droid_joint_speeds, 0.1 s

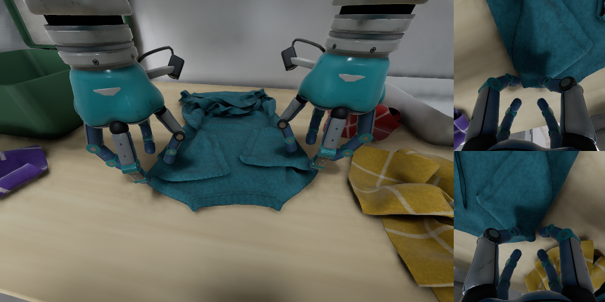R joints 88 47 -91 122 -95 72 21, 352 -130 850, 0 0 -100, -32 -95 0, 44, tips 0 -29 124, 29 0 123, 0 28 123, -28 0 123. L joints 78 43 -80 123 -101 83 20, 335 116 844, 0 0 -100, 24 -97 -1, 44, tips 0 29 123, 29 0 123, 0 -28 123, -29 0 123. Torso joints 404. Base. Head 0 40. Camera 162 0 1005, 77 0 -64, 0 -100 0

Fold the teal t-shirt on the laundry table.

[-0.10, -0.07, -0.01, -0.06, -0.11, -0.01, 0.67, 0.65, 0.000, 0.000, 0.000, 0.000, 0.000, 0.000, 0.000, 0.000, 0.000, 0.000, 0.000, 0.000, -0.11, -0.04, -0.03, -0.05, -0.11, -0.02, 0.44, 0.65, 0.000, 0.000, 0.000, 0.000, 0.000, 0.000, 0.000, 0.000, 0.000, 0.000, 0.000, 0.000, 0.000, 0.000, 0.000, 0.00, 0.00, 0.00]
